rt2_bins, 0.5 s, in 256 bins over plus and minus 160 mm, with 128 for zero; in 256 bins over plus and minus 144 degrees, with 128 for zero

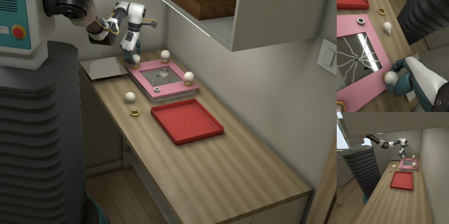R 538 -274 93, 34 -15 -93, -85 38 -37, 35, tips 16 23 124, 24 73 125, 6 73 126, -10 42 56, -22 42 51. Base. Camera -1295 -674 1033, 83 10 -55, 16 -99 6

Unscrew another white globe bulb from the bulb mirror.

0 128 128 128 128 128 129 102 128 109 130 129 141 129 128 141 129 128 127 132 128 127 130 128 128 128
